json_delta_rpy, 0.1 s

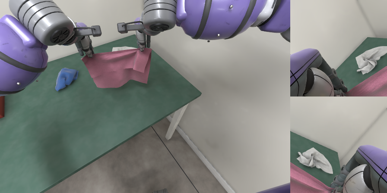R 563 -92 276, 20 0 -98, 98 0 20, 0, tips 15 39 124, 22 50 125, 4 47 125, -12 47 121. L 562 96 277, 21 0 -98, -98 0 -21, 0, tips 15 -39 125, 22 -50 125, 6 -49 126, -13 -47 122. Base. Head -12 54. Camera 138 -15 550, 57 -12 -81, -21 -98 0

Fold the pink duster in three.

{"base": {"forward": 0.7, "left": 5.9, "turn_left": 0.2}}
